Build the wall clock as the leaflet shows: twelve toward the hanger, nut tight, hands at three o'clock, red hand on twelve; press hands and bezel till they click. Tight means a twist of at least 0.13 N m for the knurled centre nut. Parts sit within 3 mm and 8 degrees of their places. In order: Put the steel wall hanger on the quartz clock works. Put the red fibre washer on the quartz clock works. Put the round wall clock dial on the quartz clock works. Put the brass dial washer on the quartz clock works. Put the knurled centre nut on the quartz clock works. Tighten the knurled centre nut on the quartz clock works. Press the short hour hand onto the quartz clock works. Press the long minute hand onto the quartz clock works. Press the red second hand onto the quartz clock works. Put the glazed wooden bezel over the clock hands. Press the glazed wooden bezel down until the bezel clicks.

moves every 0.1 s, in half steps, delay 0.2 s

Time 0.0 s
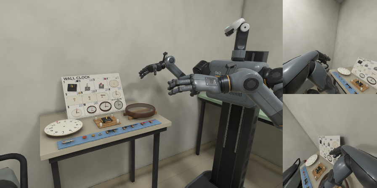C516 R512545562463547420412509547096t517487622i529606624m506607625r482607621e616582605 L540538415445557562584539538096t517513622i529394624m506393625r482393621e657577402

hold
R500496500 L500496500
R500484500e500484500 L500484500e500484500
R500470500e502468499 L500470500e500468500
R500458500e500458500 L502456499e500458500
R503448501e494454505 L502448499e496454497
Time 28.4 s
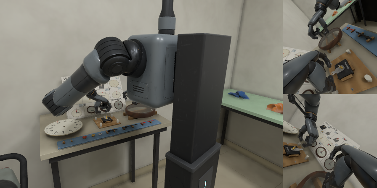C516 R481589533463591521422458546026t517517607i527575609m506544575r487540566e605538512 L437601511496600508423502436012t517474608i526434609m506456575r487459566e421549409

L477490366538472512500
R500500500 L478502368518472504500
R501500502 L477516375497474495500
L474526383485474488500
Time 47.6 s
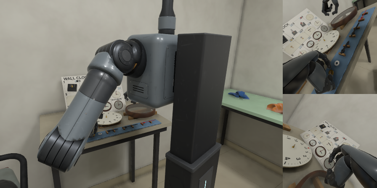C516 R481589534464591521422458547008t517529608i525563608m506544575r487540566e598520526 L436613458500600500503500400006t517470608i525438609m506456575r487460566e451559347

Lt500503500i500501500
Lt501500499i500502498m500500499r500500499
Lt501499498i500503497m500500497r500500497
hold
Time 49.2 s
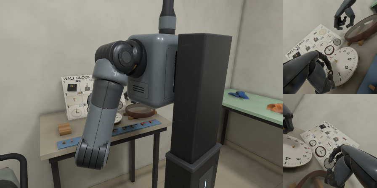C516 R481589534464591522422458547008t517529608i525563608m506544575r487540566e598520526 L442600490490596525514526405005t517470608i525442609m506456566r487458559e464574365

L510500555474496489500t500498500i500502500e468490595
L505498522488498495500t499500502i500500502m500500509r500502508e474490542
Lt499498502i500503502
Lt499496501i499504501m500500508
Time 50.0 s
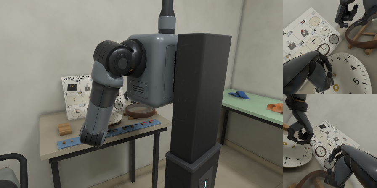C516 R481589534464591521422458547008t517529608i525563608m506544575r487540566e598520526 L444601507500600499521499402000t517462608i524449609m506456575r487460566e456575397

Lt501498498i500503498m500500498r500500498
L498500496500496500500t501501499i500500499
L498500492500490500500t500506500i501492500m500500499r500500499
L499498485500482500500t500512501i502485500m500500501r500500501
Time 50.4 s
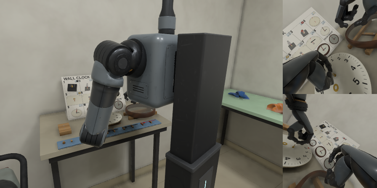C516 R481589534464591521422458547008t517529608i525563608m506544575r487540566e598520526 L444601506500600499521499402000t517461608i524450609m506456574r487460566e456575397

L496496475500472500500t499513501i501485500m500500502r500500502e515506481
L494496470500468500500t500509501e503502476
L493498468500466500500t500504499e503502476
L494498474500472500500
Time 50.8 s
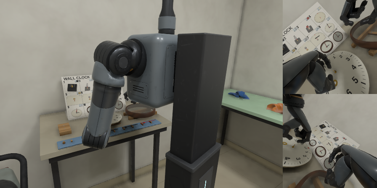C516 R481589534464591521422458547008t517529608i525563608m506544575r487540566e598520526 L443601502500600500536500407010t517472608i526435609m506456574r487460566e459576395

L498500483500482500500
L501500493500490500500
L501500497
hold
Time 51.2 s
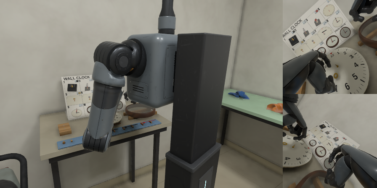C516 R481589534464591521422458547008t517529608i525563608m506544575r487540566e598520526 L443601498500600500552500415013t517474607i526433609m506456575r487460567e461577391

hold
L498510501
L500520500498500501500
L500530500
L500534500
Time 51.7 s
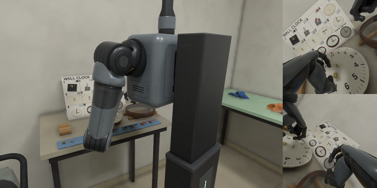C516 R481589534464591521422458547008t517529608i525563608m506544575r487540566e598520526 L442601498500600500553500415013t517474607i526433609m506456575r487460567e462577391

L500528500
L500516500t500498500i500503500
L500508500t500496500i500505500
hold
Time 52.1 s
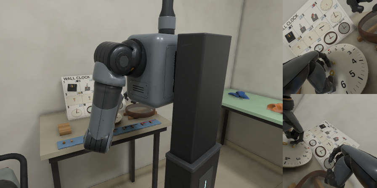C516 R481589534464591521422458547008t517529608i525563608m506544575r487540566e598520526 L443608497500600499553499415013t517474607i526433609m506456575r487460567e462577389

Lt500497500i500505500
Lt500498500i500505500
Li500505500
Lt500498500i500505500
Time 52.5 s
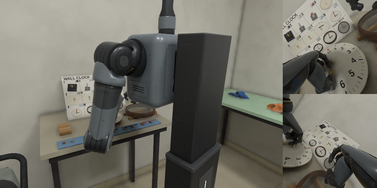C516 R481589534464591521422458547008t517529608i525563608m506544575r487540566e598520526 L443609498500600499553499415007t517471607i525438609m506456575r487460567e462577389

Lt500501500i500501500
Lt501499499i500502498m500500498r500500498
Lt501497498i500503497m500500497r500500497
Lt501495498i500504498
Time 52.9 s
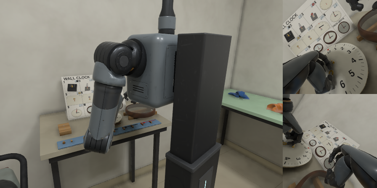C516 R481589534464591521422458547008t517529608i525563608m506544575r487540566e598520526 L443609497500600499553499415005t517470608i525442610m506456575r487460567e462577389

Lm500500497r500500497
Lm500500497r500500497
Lm500500497
Lm500500497r500500497
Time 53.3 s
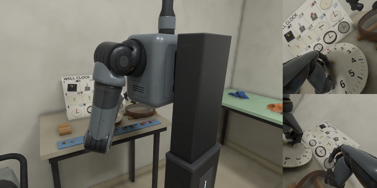C516 R481589534464591521422458547008t517529608i525563608m506544575r487540566e598520526 L443609497500600499553499415005t517470607i525442609m506456572r487460564e462577389

hold
Lm500500497r500499498
L500498500
L500486500
L500474504503502501500m500499499r500499499
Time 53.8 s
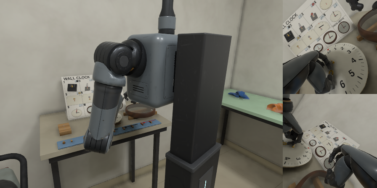C516 R481589534464591521422458547008t517529608i525563608m506544575r487540566e598520526 L443609497500600499553499415005t517470607i525442609m506456567r487459560e462577389

L505468518503510501500
L507466532503520501500
L507476539500522500500
L505494536497520499500
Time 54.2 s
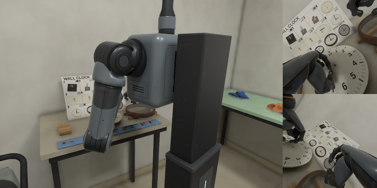C516 R481589534464591521422458547008t517529608i525563608m506544575r487540566e598520526 L443604499500600500550501414005t517470607i525442609m506455566r487458559e461577391

L503500523497514499500
L502500508
hold
hold
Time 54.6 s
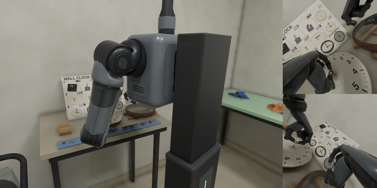C516 R481590534464591521422458547008t517529608i525563608m506544575r487540566e598520526 L444602506500600499538499407005t517470607i525442609m506455565r487458558e457575397

L500504500
L498508501
L498514501
L499518498t501497499i500503498
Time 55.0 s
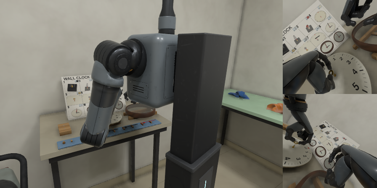C516 R481589534464591521422458547008t517529608i525563608m506544575r487540566e598520526 L444602506500600499537500407005t517470607i525442609m506455565r487458558e457575397

L499522498t500499500i500501500
L500522500t500501500i500499500
L500518500t500502500i500498500
L500510500t500503500i500497500
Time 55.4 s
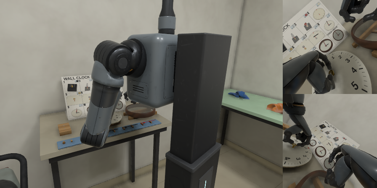C516 R481589534464591521422458547008t517529608i525563608m506544575r487540566e598520526 L444606506500600499537499407005t517470608i525442609m506455565r487458558e457576396

L500504500t500504500i500494500m500500501r500500501
Lt500508500i501490500m500501505r500501504
Lt500505500m500500506r500501505
Lt500502500m500500506r500501505
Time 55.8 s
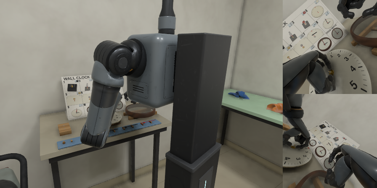C516 R481589534464591521422458547008t517529608i525563608m506544575r487540566e598520526 L444608506500600499537499407010t517473607i525439609m506455566r487458558e458576396

Lt500498500i500500499m500500505r500501504
L500492500i500501500r500501503
L501482497502498499500t500498500
L501470484510498502500r500500501
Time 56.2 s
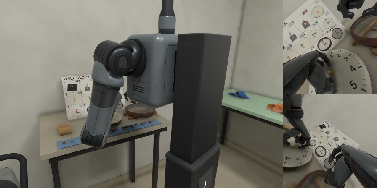C516 R481589534464591521422458547008t517529608i525563608m506544575r487540566e598520526 L444608506500600499537500407018t517477607i526431609m506456573r487459564e458576396

L501464462519500506500r500500501
L499466428534500514500
L499474397545500518500
L502490380537502515500
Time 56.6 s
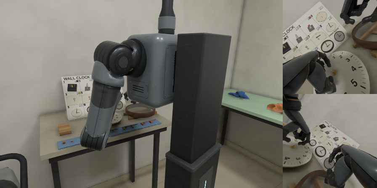C516 R481590535464591521422458547008t517529608i525563608m506544575r487540566e598520526 L444603503498600507538507408015t517475607i526432609m506456574r487460566e459576390

L501508378520502508500
L499526388497500499500e519450387
L498536403481500494500e493452420
L497532428478500493500e486464451
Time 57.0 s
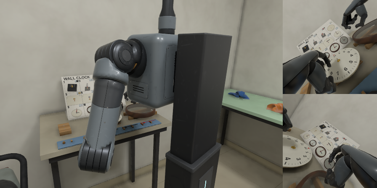C516 R481589534464591521422458547008t517529608i525563608m506544575r487540566e598520526 L444600480488594531535533412015t517475607i526432609m506456574r487460567e469571357

L498522452484500495500e488478472
L499512476490500498500e492490488
Le496498497
hold
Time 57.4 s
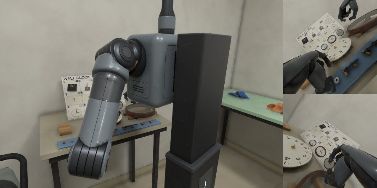C516 R481589534464591521422458547008t517529608i525563608m506544575r487540566e598520526 L444606464492598519536521409015t517475607i526432609m506456574r487460567e468563344

hold
L498508501491500496500
L498520501482500491500
L497530504477500489500
